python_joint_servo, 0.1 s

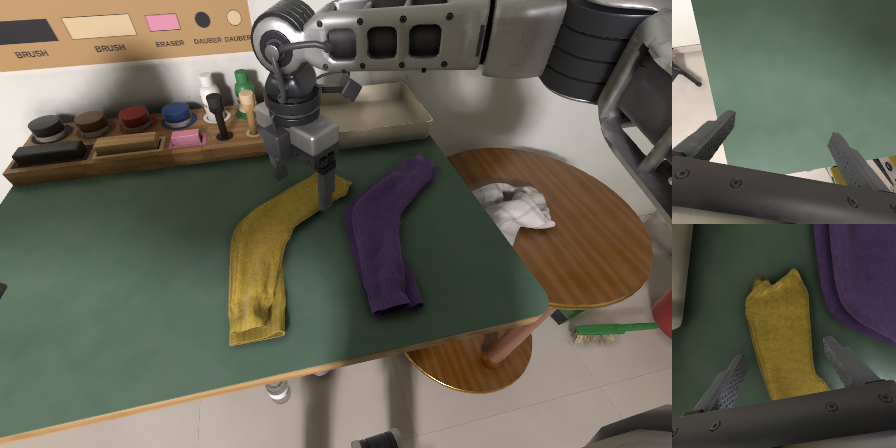R joints 96 20 -100 81 -83 83 118, 495 -67 816, 0 0 -100, -85 -53 0, 90. L joints 103 82 -91 128 -87 85 -158, 369 304 889, 23 -10 -97, -40 -91 0, 110. Torso joints 278. Base. Head -15 48. Camera 116 -20 1149, 65 -17 -74, -26 -97 0
right.servo_j([1.674, 0.350, -1.747, 1.416, -1.452, 1.446, 2.057])
right.gripper.move(0.090)
left.servo_j([1.802, 1.439, -1.589, 2.225, -1.515, 1.480, -2.763])
left.gripper.move(0.110)
torso.move(0.278)
base.move(0.000, 0.000, 0.000)
head.move(-0.261, 0.839)

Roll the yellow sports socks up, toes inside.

right.servo_j([1.669, 0.350, -1.749, 1.415, -1.456, 1.441, 2.058])
right.gripper.move(0.084)
